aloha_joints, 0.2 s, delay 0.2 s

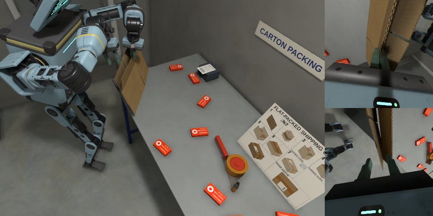R joints 119 18 -78 115 99 -101 2, 347 -25 362, 25 0 -97, 96 10 25, 40. L joints 108 32 -82 105 104 -102 -15, 403 121 294, -9 0 -100, -100 -1 9, 3. Torso joints 505. Base. Camera 760 -879 1066, -11 64 -76, 98 20 2
[1.890, 0.558, -1.426, 1.828, 1.824, -1.773, -0.255, 0.02, 2.076, 0.317, -1.353, 2.002, 1.731, -1.757, 0.036, 0.36, 0.505, 0.000, 0.000, 0.000]

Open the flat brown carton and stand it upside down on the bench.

[1.890, 0.554, -1.426, 1.824, 1.824, -1.773, -0.256, 0.00, 2.074, 0.319, -1.353, 1.999, 1.730, -1.757, 0.032, 0.36, 0.505, 0.005, -0.009, 0.017]
